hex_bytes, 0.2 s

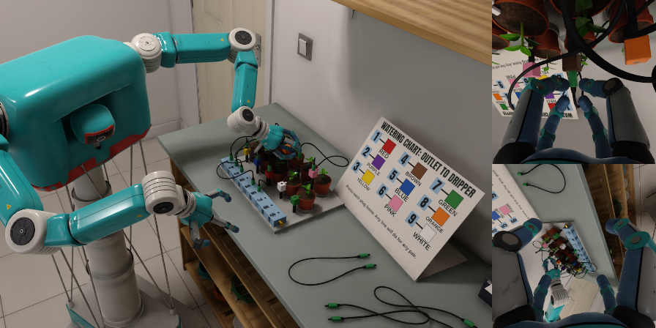R -72 756 808, 48 76 44, -76 12 63, 100, tips 0 -57 124, 57 0 123, 0 57 123, -57 0 123. L 158 844 1239, 81 58 9, -46 54 71, 21, tips 0 17 123, 17 0 123, 0 -17 123, -17 0 123. Base. Camera 1003, 0 59 81, 100 0 0

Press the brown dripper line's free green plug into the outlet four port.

80080080080080080033A8008008008008008008008008008008008007B2745637785865797D2E800800800800800800800800800800800800800800800
